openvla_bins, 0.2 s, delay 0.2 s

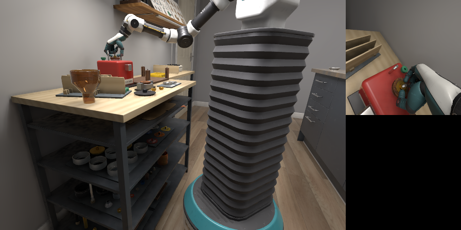R -339 -336 1028, -2 95 32, -100 0 -6, 12, tips 17 28 106, 17 66 108, 6 43 74, -10 40 66, -21 39 60. Base. Camera 1025, 2 -95 -32

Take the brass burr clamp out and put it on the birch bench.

128 128 128 128 128 128 13 128 131 128 129 125 128 128 128 128 128 128 128 128 128 128 128 128 128
